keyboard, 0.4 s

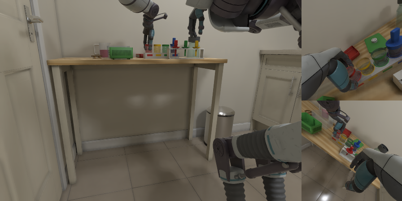R 265 -107 1049, 4 99 -11, -32 12 94, 52, tips 22 22 153, 30 95 155, 6 94 155. L -13 -28 1239, 0 100 3, 23 3 -97, 51, tips 22 -22 153, 30 -93 155, 6 -93 154. Camera 887, 0 28 96, 100 0 0

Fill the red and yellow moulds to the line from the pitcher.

L> r7 z3 index 0 -2 0 middle 0 -3 0
